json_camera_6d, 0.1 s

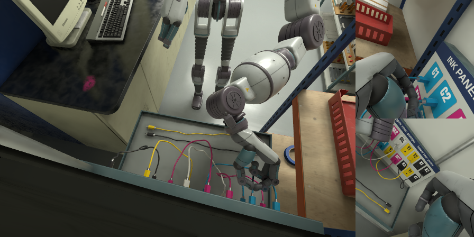R -31 -266 598, -24 44 86, -25 83 -50, 16, tips 24 33 133, 25 84 136, 9 55 93. L 209 196 488, -15 98 12, -98 -16 7, 0, tips 26 -48 134, 28 -65 136, 9 -56 79. Base. Camera 1539, -7 -46 -88
{"right": {"position": [-0.031, -0.266, 0.598], "rotation": [0.937, 0.336, 0.093, -0.249, 0.832, -0.496], "gripper": 0.016, "thumb": [0.024, 0.033, 0.133], "index": [0.025, 0.084, 0.136], "middle": [0.009, 0.055, 0.093]}, "left": {"position": [0.209, 0.196, 0.488], "rotation": [-0.091, 0.105, -0.990, -0.984, -0.164, 0.073], "gripper": 0.000, "thumb": [0.026, -0.048, 0.134], "index": [0.028, -0.065, 0.136], "middle": [0.009, -0.056, 0.079]}, "base": [0.000, 0.000, 0.000]}

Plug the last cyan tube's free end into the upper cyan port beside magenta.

{"right": {"position": [-0.031, -0.266, 0.597], "rotation": [0.937, 0.336, 0.093, -0.249, 0.831, -0.497], "gripper": 0.016, "thumb": [0.025, 0.032, 0.133], "index": [0.025, 0.084, 0.135], "middle": [0.009, 0.054, 0.093]}, "left": {"position": [0.209, 0.197, 0.489], "rotation": [-0.092, 0.105, -0.990, -0.984, -0.164, 0.074], "gripper": 0.000, "thumb": [0.025, -0.047, 0.130], "index": [0.028, -0.069, 0.132], "middle": [0.009, -0.054, 0.088]}, "base": [0.000, 0.000, 0.000]}
